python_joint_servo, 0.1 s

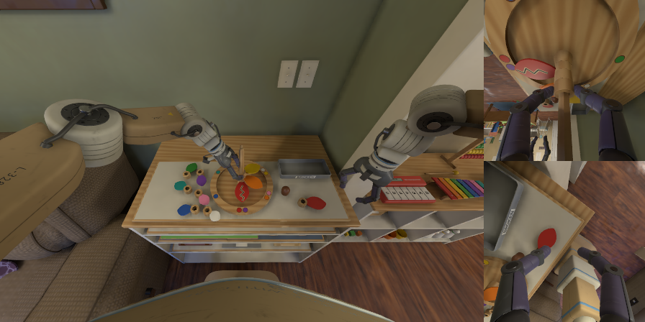R joints 108 51 -119 106 -72 6 -67, 370 -365 163, 0 0 -100, -86 -52 0, 43, tips 0 -30 146, 0 29 147. L joints 87 2 -116 54 -38 27 -23, 490 4 116, 1 -50 -87, 100 3 0, 26, tips 0 21 145, 0 -21 146. Torso joints 627. Base. Head 0 49. Camera 95 -2 634, 66 0 -75, 0 -100 0
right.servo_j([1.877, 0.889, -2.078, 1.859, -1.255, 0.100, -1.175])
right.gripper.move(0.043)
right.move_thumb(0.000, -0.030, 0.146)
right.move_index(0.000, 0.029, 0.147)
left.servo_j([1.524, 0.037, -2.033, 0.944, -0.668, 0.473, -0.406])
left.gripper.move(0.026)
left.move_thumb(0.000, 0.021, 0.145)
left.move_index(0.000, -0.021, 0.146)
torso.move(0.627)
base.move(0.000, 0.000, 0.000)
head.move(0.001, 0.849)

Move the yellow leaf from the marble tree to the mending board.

right.move_thumb(0.000, -0.031, 0.146)
right.move_index(0.000, 0.030, 0.147)
left.servo_j([1.534, 0.040, -2.028, 0.954, -0.675, 0.472, -0.402])
left.gripper.move(0.010)
left.move_thumb(0.000, 0.007, 0.140)
left.move_index(0.000, 0.001, 0.138)
head.move(0.002, 0.848)
